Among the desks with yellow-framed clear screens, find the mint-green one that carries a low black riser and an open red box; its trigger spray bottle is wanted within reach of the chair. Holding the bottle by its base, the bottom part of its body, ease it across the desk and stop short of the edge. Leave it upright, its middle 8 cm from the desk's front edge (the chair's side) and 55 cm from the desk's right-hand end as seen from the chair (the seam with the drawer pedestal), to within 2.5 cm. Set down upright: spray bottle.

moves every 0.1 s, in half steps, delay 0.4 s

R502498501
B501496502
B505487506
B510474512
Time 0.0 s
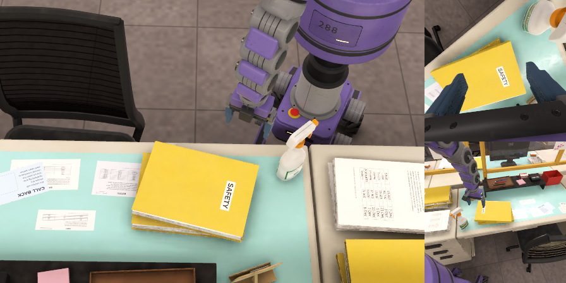C560 R536813443500600499591500460094e554699469

R490498505 B514462518
B518452522
B520446525
B521444526
B522445526
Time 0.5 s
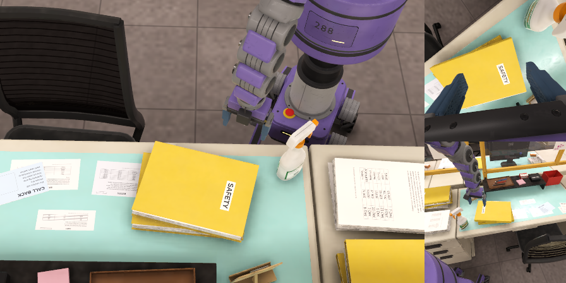C560 R531813440499600500593501463094e545699468

B521448525
B518455522
B514464517
B509475512
B504488506
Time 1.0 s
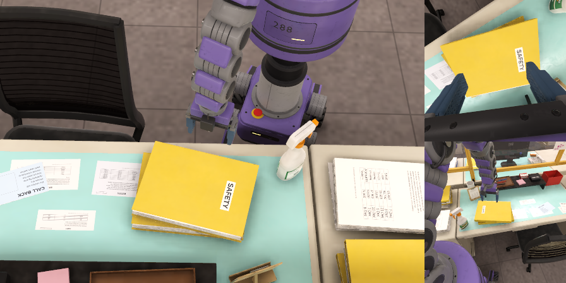C560 R509813434500600500596500472094e523699462

hold
R510496499
hold
hold
hold
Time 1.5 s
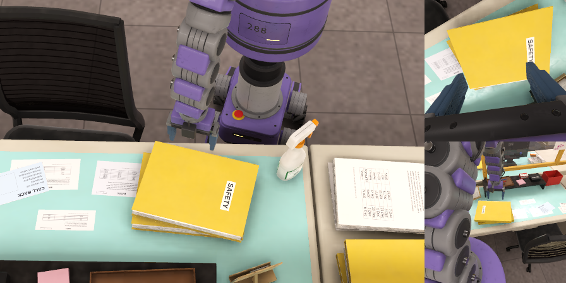C560 R502813430500600500597500476094e516698459

R522496517508490503488 B500500500
R553492529516476505500
R579490539522466510500
R593488548527456513500
R605488555532448516500
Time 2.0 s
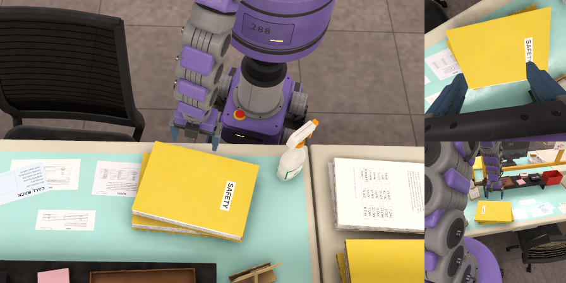C560 R504813431499600502598501479090e517698459

R608486558534442522500
R606484557531438525500
R606482554530434527500
R601484551529432528500
R595484545525432531500
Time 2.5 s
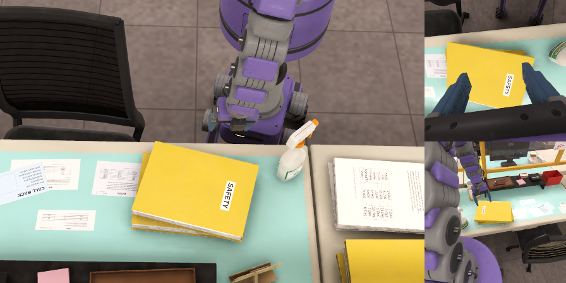C560 R529810444479595523596515523082e553697454

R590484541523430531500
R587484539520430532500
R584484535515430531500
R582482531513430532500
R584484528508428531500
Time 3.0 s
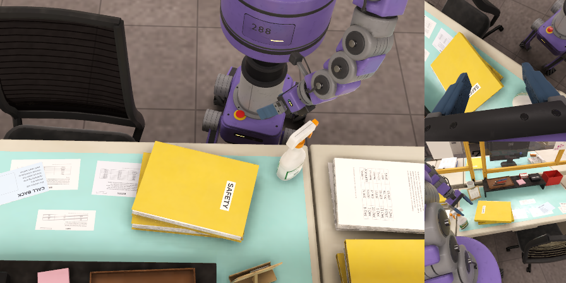C560 R556807457440578517556525579082e606704469

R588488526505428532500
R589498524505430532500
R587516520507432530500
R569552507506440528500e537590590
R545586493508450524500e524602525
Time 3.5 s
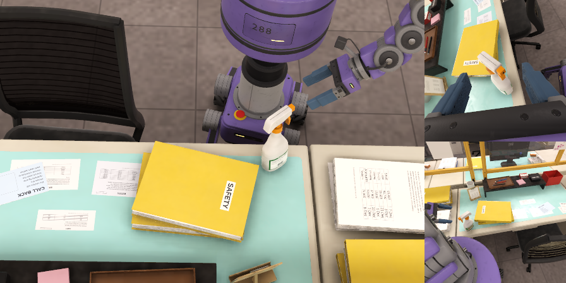C560 R580803465421555474485523596082e642718510

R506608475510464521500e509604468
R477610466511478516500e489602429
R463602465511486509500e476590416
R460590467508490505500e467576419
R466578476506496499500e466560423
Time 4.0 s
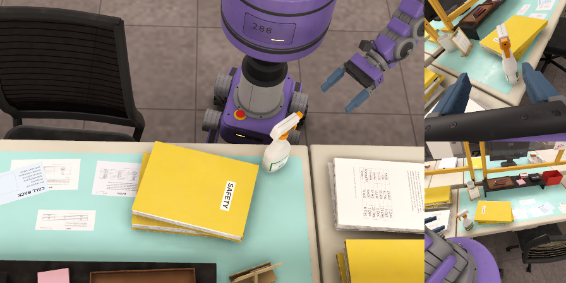C560 R596821465432538438435506576082e651744529

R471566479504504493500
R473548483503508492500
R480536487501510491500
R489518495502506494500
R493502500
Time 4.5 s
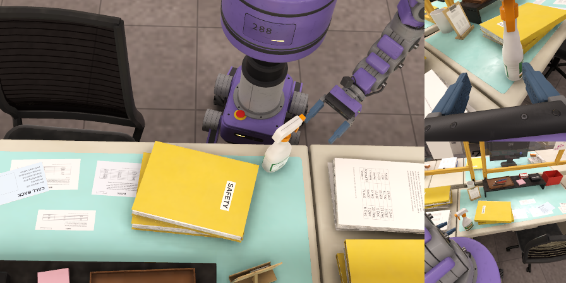C560 R587845457433539436430497571082e643764507

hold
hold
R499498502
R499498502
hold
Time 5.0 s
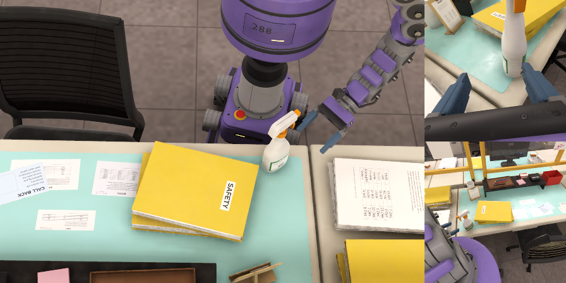C560 R585850455432542440433499574082e640766501

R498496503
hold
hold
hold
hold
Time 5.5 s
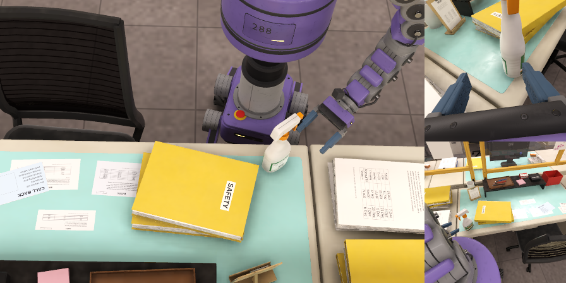C560 R585850455432542440433499575082e640766501

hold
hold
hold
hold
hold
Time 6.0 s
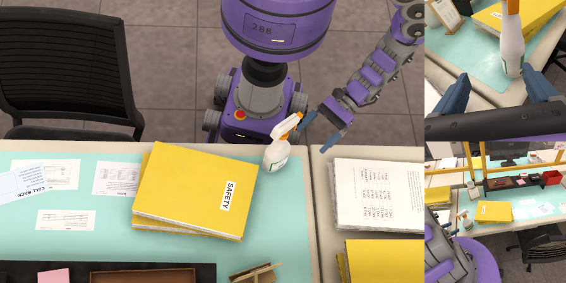C560 R585850455432542440433499575082e640766501

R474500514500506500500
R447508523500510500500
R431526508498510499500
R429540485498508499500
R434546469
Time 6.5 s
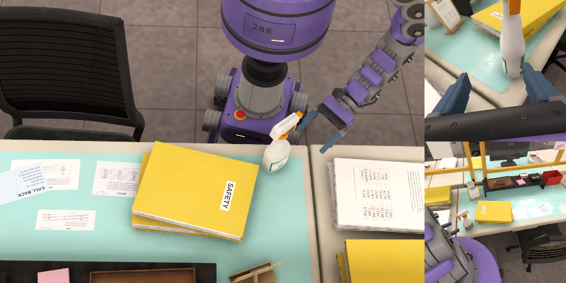C560 R583850456431542441435499576082e639767501

R439544465
R449534465
R457524470
R469514478
R479508484
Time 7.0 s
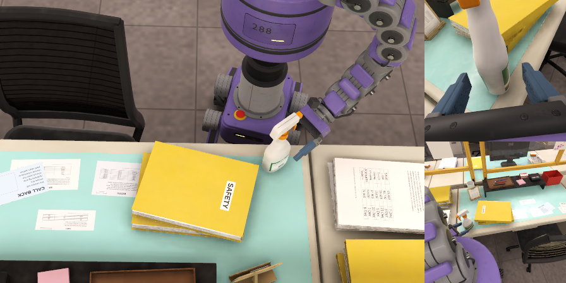C560 R564861451428542445439500580082e623777485

R489504491
hold
hold
R501496503
R501496503500500500463
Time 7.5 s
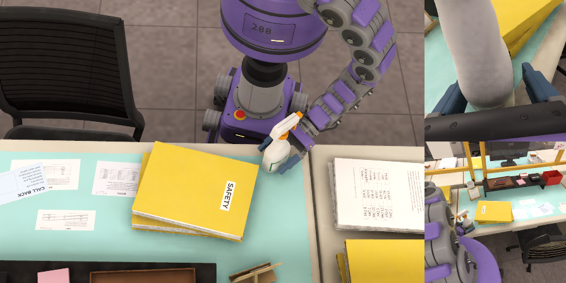C560 R557866445428542445439500579082e613782476

hold
R499498502
hold
hold
hold
R499494502
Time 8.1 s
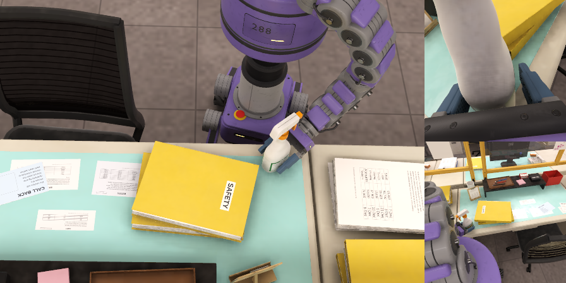C560 R557866445428542445439500579064e613782476

R499476502
R499454502
R499430502500500500500
R492414505
R469416499499502502500
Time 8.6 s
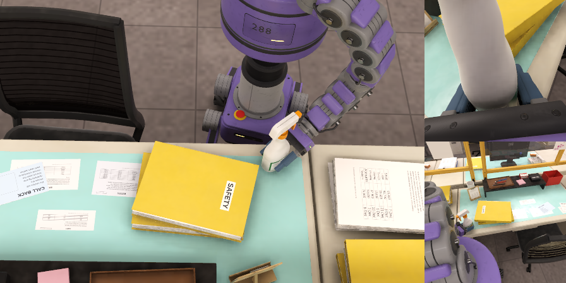C560 R557866446428542445439500579055e614780477

R439430499498504503500
R413460499499506502500e462488478
R396482499e437506454
R392496502499504502500
R392498502499506502500
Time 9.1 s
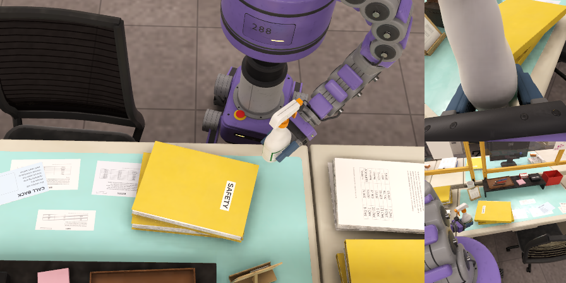C560 R553848445429543445439500579055e619765484

R390496501499506502500e401510443
R390496501500506500500
R392498502498506499500
R393496500497506501500
R390496501499506502500
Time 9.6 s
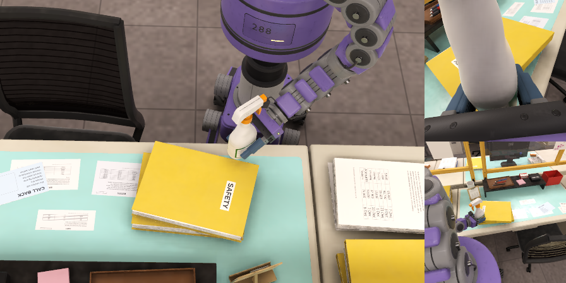C560 R525845444426543448443500582055e597767471

R392498502500506500500
R392496502498506499500
R390494501497506501500
R390496501497506501500
R393498500497506501500
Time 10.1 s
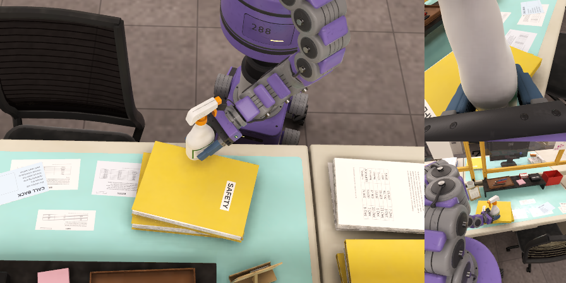C560 R495846443423543453448499585055e564766462

R393496500498504499500
R392496502500504500500
R396496499499504502500
R398496499497504501500
R400504500497504501500
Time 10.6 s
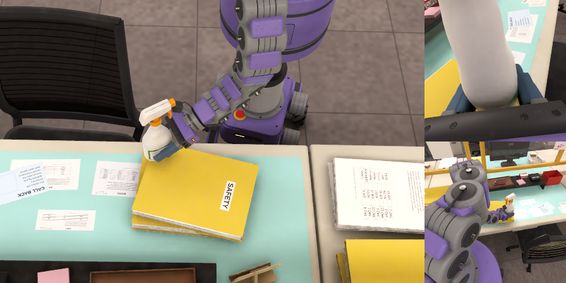C560 R466847442420543458453500588055e528763462

R403516499
R416530501500502500500
R431536501
R448536502
R466536504
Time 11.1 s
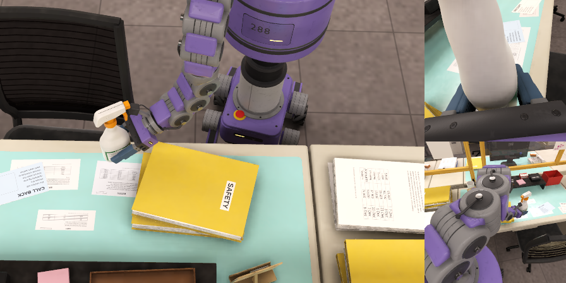C560 R437849440418543462458499591055e497765471

R476524501
R485520505499500502500
R492506505
hold
R502492501
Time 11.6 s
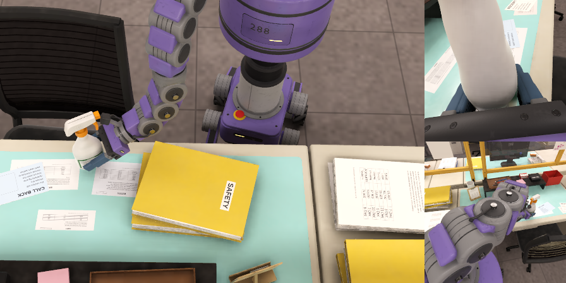C560 R421861440418543463458499591055e483778478

hold
hold
hold
R504492500
hold
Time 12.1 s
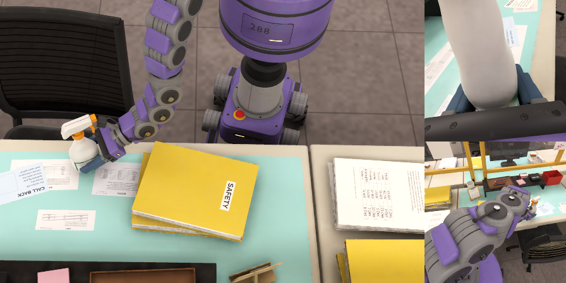C560 R419863440418543463458500591055e483780480

hold
R502492501
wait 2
R502496501
R503500502
R503504502
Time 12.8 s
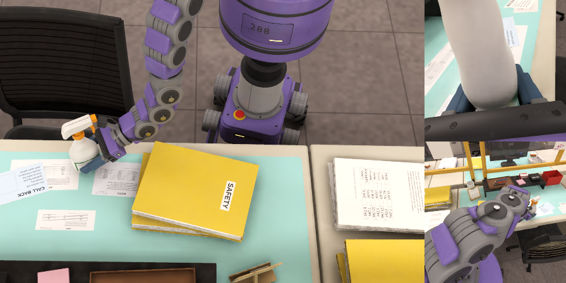C560 R419863440418543463458500591055e483780479

R503504502
R503502502
R503502502
R503504502
R503504502
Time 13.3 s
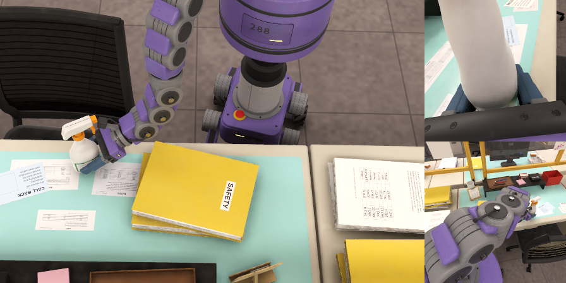C560 R419865440418543463458500591055e483782480

R503494502
hold
hold
hold
hold
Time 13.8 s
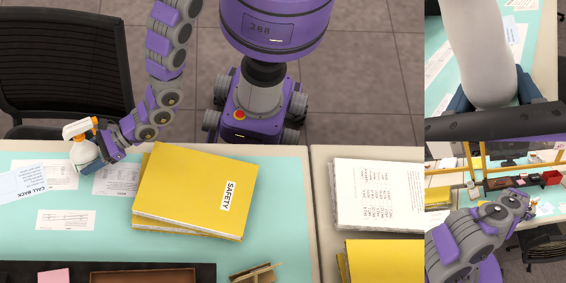C560 R419865440417542462458500591055e483783480

hold
R503496502500500500539
hold
hold
hold
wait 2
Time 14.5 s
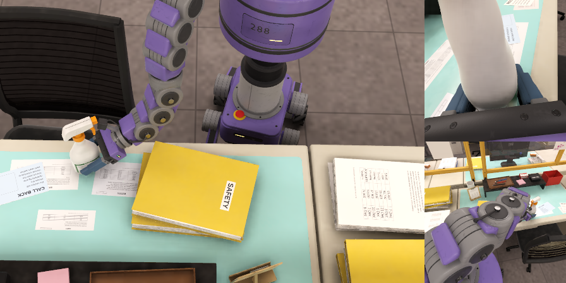C560 R419865440418543462458500591064e483782480

R508494503
R526482512
R546470520
R564456527
R575446532500500500500
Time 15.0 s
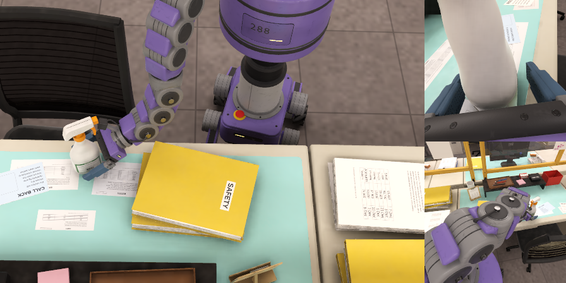C560 R419865440418543463458500591094e483782480

R577440533503500492500
R571434529505502489500
R562436526508502488500
R550442523506502490500
R539452520505504492500
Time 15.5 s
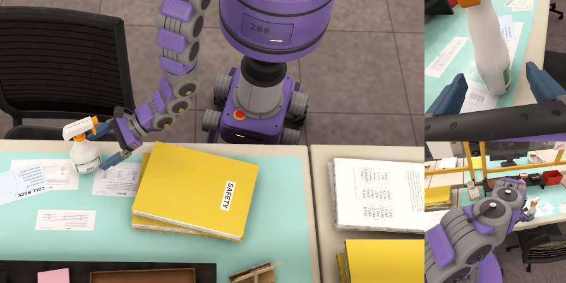C560 R435856447419544462457500590094e498767474

R529460514503504495500
R517480506
R504490500
R500496500500500500500
hold
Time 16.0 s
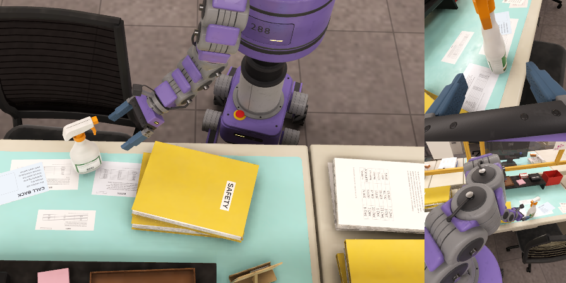C560 R449842454424554465458500591094e520752468

hold
hold
hold
hold
hold
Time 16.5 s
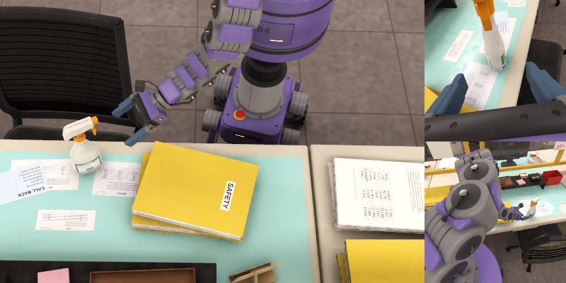C560 R450840454424555465458500591094e521751468

hold
hold
hold
hold
hold
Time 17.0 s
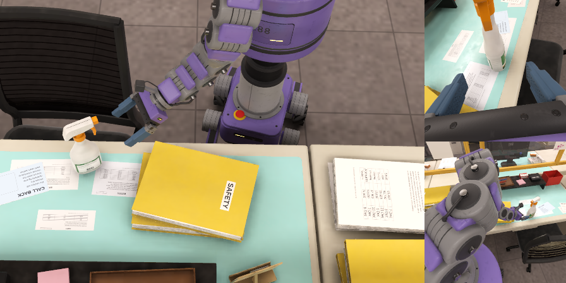C560 R450840454424555465458500591094e521751468

hold
hold
hold
hold
hold
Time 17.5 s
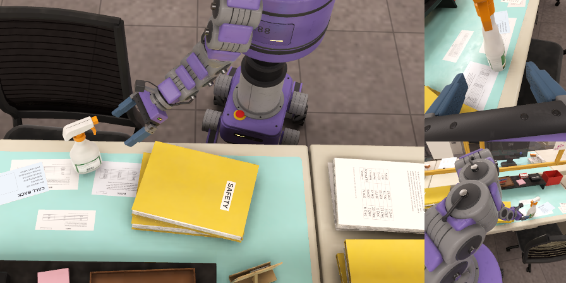C560 R450840454424555465458500591094e521751468

done
